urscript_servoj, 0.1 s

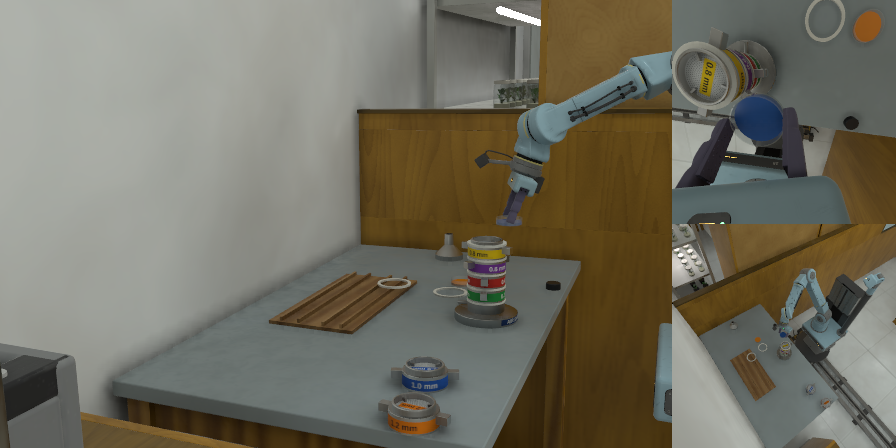R joints 76 33 88 118 152 -54 28, 493 -61 210, 32 10 -94, 31 -95 0, 54. Torso joints 426. Base. Camera 182 1540 505, 40 -90 -19, -91 -40 -2
servoj([1.3319, 0.5785, 1.5356, 2.0667, 2.6561, -0.9369, 0.4822])
rq_move(63)
set_torso([0.426])
set_base([0.000, 0.000, 0.0000])

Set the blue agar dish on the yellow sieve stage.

servoj([1.2247, 0.5613, 1.5359, 2.0126, 2.6758, -0.9930, 0.5843])
rq_move(72)
